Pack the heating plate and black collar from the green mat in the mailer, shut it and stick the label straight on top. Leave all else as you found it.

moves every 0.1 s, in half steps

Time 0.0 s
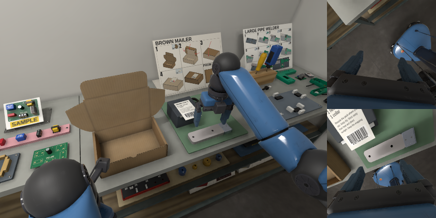C540 R544612362499600501599501514094e580578295 L465615278499600502594501465094e505581212

hold
B502496500
B508486499
B516474497
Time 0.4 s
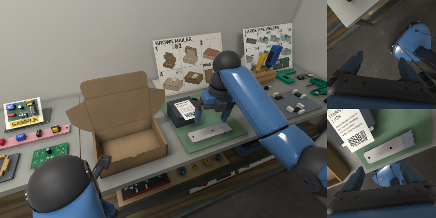C540 R545611365499600502599501514094e581578297 L466614281499600503594501465094e506581215

B522463496
B526455495
B528451494
B528452495
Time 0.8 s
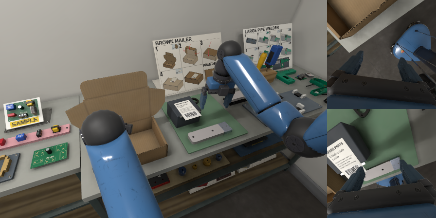C540 R555612390499600501599501512094e589578318 L475615308499600502593501463094e512581237

B525457496
R498494492 B520466496
B513478497
B505491499
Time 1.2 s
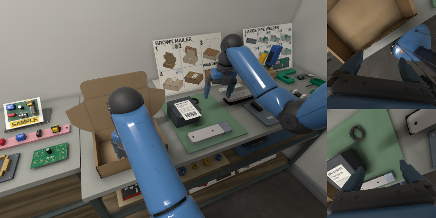C540 R561612405499600500599501511094e595578335 L480615323499600501593501462094e517581255

hold
hold
hold
hold
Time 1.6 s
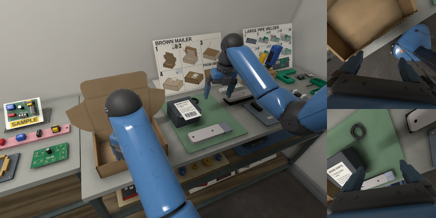C540 R560611403499600501599501511094e595578335 L479615321499600502593501462094e517581255

hold
hold
hold
hold
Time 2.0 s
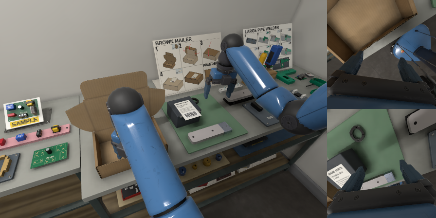C540 R561612405499600501599501511094e595578335 L480615323499600502593501462094e517581255

L500498496
R499498498500502500500
R499502498499512503500 L500500500501502502500
R498504497499526507500 L498502501504502502500
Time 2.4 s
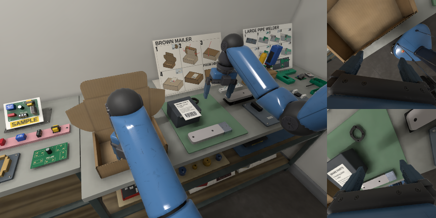C540 R560612404497600501600503504094e595578335 L479615322499600503592502461094e518581255

R498504492497542511500 L499500498505504504500
R498504488496556514500 L498498497505506504500
R497504486493564516500 L497500495507506505500
R496504484491568517500 L496500493508506507500
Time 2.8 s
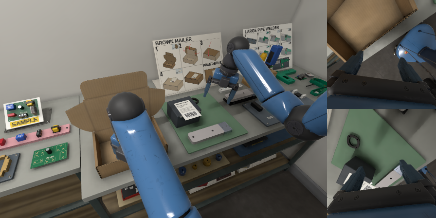C540 R560613401487599500591512461094e598579332 L479615321495600507590508458094e519582252

R494504485488568516500 L499500494508508507500
R496504484486568515500 L497500495509510508500
R497502486483568514500 L496500493510510510500
R497502486482568513500 L496500493511510512500
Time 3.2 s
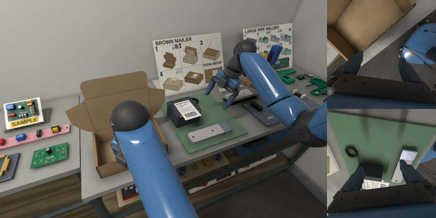C540 R559614398475597499557513419094e601581328 L478615320489598515586517452094e522583246

R497502483479568512500 L495500491511512512500
R496500481475568512500 L495500491512512514500
R498500480472566511500 L495498491512512514500
R499500482471564510500 L495498491512512514500
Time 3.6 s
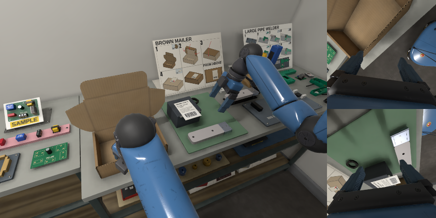C540 R558614394466594495509498400094e603582325 L477615318481595526579530447094e526584239

R497498483470564508500 L495498491512512514500
R497498483467564507500 L495498491512512514500
R499498482464562506500 L494498490512512516500
R499498482464562506484 L496498489512512516500
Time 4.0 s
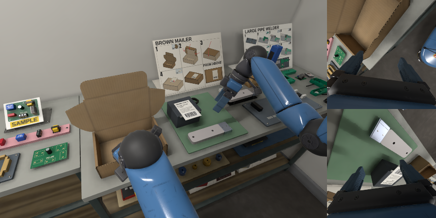C540 R558614390458590490462473412094e605582322 L476614316473589536569544443094e531584231

R499498482464562505500 L497498490511510515500
R499498482462560506500 L497498490512510516500
R499498482459560505500 L496498489512512516500
R499496482458558503500 L496496489512510516500
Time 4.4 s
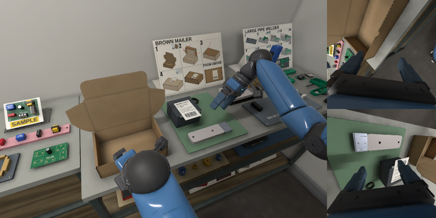C540 R557613386449585486430449450078e606583320 L475614314466582546558557442094e537583222

R498496480458556503500 L494496490510510517500
R499496482455556502500 L497496490510510517500
R499498482453556502500 L497496490510508517500
R497498483453556502500 L497496490509508516500
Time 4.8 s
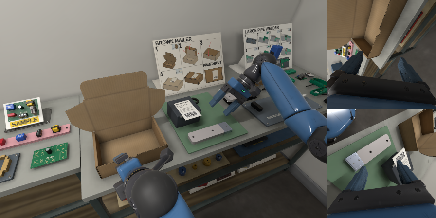C540 R557613382441578481420440503078e607583317 L474613312459573554546568443094e542582215

R499496482452554500500 L497496490509508516500
R499496482451552498500 L497496490509508516500
R500498484451550498500 L499496489506506515500
R500498484448550497500 L498496492505504513500
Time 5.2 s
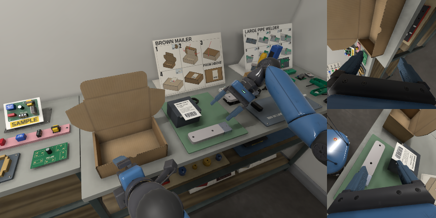C540 R557612378434571477431453555078e609584314 L474612309454565560534576444094e546580210

R499500482445548497500 L498496492506504510500
R499502482445544497500 L499496494506504510500
R500506484448540493500 L499498494503504510500
R500512484450536494500 L498498497502502508500
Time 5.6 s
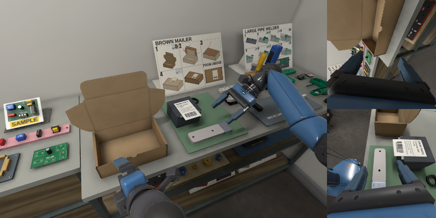C540 R557613374429564472454486587078e609584312 L473612308451560564527580446094e549578207

R497520486463526496500 L498498497503502505500
R492528491480512497500 L501500497503502505500
R495520496492504498500 L501500497
hold
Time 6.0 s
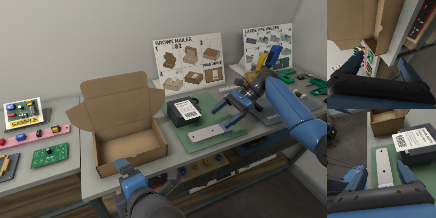C540 R556617373427562470462500592078e609584311 L473612307450557565524581447094e550578205

R500500500
hold
R500502500
R494512497504500491500
R484526495506502483500
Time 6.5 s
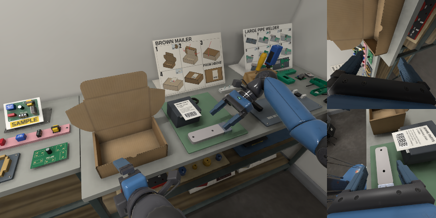C540 R555620372430566471462500592078e609584311 L473612308450557565524581447094e550578205

R477540492509502479500
R476548490509500479500
R482548492506500485500
R488544495503500494500
